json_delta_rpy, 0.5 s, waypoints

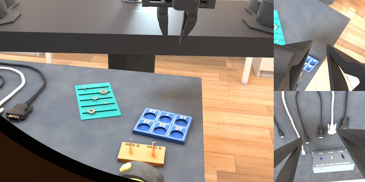R 482 -338 181, -1 2 -100, 1 100 2, 66. L 406 93 129, -3 -1 -100, -2 100 -1, 27. Camera 1110 1 396, -87 2 -49, 0 100 3

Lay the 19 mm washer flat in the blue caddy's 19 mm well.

{"right": {"position": {"x": -0.5, "y": -0.2, "z": 0.0}, "rotation": {"roll": 0.0, "pitch": 0.1, "yaw": 0.0}}, "left": {"position": {"x": 11.4, "y": -63.2, "z": -21.9}, "rotation": {"roll": -4.7, "pitch": -10.0, "yaw": -29.7}}}
